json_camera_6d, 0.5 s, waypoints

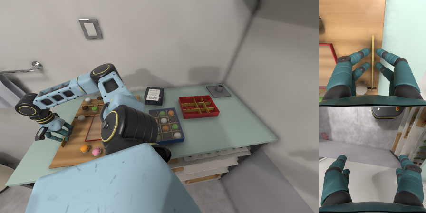R 477 311 131, 0 72 70, -35 -65 67, 112, tips 19 -66 131, 19 66 131, -19 66 131, -19 -66 131. L -484 151 596, 1 72 70, -99 9 -9, 12, tips 19 14 131, 19 -14 131, -19 -14 131, -19 14 131. Base. Head 70 44. Camera 558, 0 -72 -70
{"right": {"position": [0.477, 0.311, 0.131], "rotation": [-0.938, 0.241, -0.251, -0.348, -0.654, 0.672], "gripper": 0.112, "thumb": [0.019, -0.066, 0.131], "index": [0.019, 0.066, 0.131], "middle": [-0.019, 0.066, 0.131], "ring": [-0.019, -0.066, 0.131]}, "left": {"position": [-0.484, 0.151, 0.596], "rotation": [0.127, 0.689, -0.713, -0.992, 0.092, -0.087], "gripper": 0.012, "thumb": [0.019, 0.014, 0.131], "index": [0.019, -0.014, 0.131], "middle": [-0.019, -0.014, 0.131], "ring": [-0.019, 0.014, 0.131]}, "base": [0.000, 0.000, 0.000], "head": [1.215, 0.771]}

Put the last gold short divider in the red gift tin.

{"right": {"position": [0.477, 0.311, 0.131], "rotation": [-0.937, 0.242, -0.250, -0.348, -0.654, 0.672], "gripper": 0.112, "thumb": [0.019, -0.066, 0.131], "index": [0.019, 0.066, 0.131], "middle": [-0.019, 0.066, 0.131], "ring": [-0.019, -0.066, 0.131]}, "left": {"position": [-0.484, 0.152, 0.597], "rotation": [0.127, 0.696, -0.707, -0.992, 0.086, -0.093], "gripper": 0.000, "thumb": [0.019, 0.005, 0.131], "index": [0.019, -0.005, 0.131], "middle": [-0.019, -0.007, 0.132], "ring": [-0.019, 0.007, 0.132]}, "base": [0.000, 0.000, 0.000], "head": [1.212, 0.771]}
